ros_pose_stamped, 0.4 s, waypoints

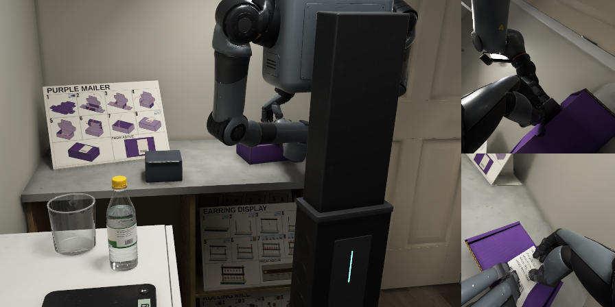R 568 -103 958, -18 -3 -98, 90 41 -18, 24, tips 17 27 123, 25 66 125, 6 67 125, -14 67 121. L 504 -100 947, 85 -2 -53, -52 14 -84, 0, tips 17 -40 123, 24 -53 124, 6 -52 124, -13 -49 120. Base. Camera -1048 625 1457, 89 -31 -33, -32 -95 2
right_pose: {position: {x: 0.5677, y: -0.1031, z: 0.9581}, orientation: {x: -0.542, y: -0.836, z: 0.061, w: 0.070}}
right_gripper: {position: 0.0236}
right_thumb: {thumb_x: 0.0168, thumb_y: 0.0268, thumb_z: 0.1234}
right_index: {index_x: 0.0253, index_y: 0.0664, index_z: 0.1247}
right_middle: {middle_x: 0.0056, middle_y: 0.0673, middle_z: 0.1245}
right_ring: {ring_x: -0.0144, ring_y: 0.0670, ring_z: 0.1209}
left_pose: {position: {x: 0.5038, y: -0.1000, z: 0.9475}, orientation: {x: -0.569, y: 0.663, z: -0.328, w: 0.360}}
left_gripper: {position: 0.0000}
left_thumb: {thumb_x: 0.0170, thumb_y: -0.0402, thumb_z: 0.1230}
left_index: {index_x: 0.0240, index_y: -0.0531, index_z: 0.1241}
left_middle: {middle_x: 0.0056, middle_y: -0.0515, middle_z: 0.1244}
left_ring: {ring_x: -0.0128, ring_y: -0.0491, ring_z: 0.1198}
base: {forward: 0.0000, left: 0.0000, turn_left: 0.000}

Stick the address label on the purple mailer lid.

right_pose: {position: {x: 0.5675, y: -0.0962, z: 0.9334}, orientation: {x: -0.542, y: -0.836, z: 0.057, w: 0.069}}
right_thumb: {thumb_x: 0.0168, thumb_y: 0.0263, thumb_z: 0.1234}
right_index: {index_x: 0.0255, index_y: 0.0667, index_z: 0.1243}
right_middle: {middle_x: 0.0056, middle_y: 0.0675, middle_z: 0.1244}
right_ring: {ring_x: -0.0144, ring_y: 0.0669, ring_z: 0.1209}
left_pose: {position: {x: 0.5032, y: -0.1005, z: 0.9455}, orientation: {x: -0.570, y: 0.663, z: -0.327, w: 0.359}}
left_thumb: {thumb_x: 0.0189, thumb_y: -0.0505, thumb_z: 0.1197}
left_index: {index_x: 0.0231, index_y: -0.0467, index_z: 0.1217}
left_middle: {middle_x: 0.0056, middle_y: -0.0453, middle_z: 0.1211}
left_ring: {ring_x: -0.0127, ring_y: -0.0492, ring_z: 0.1198}
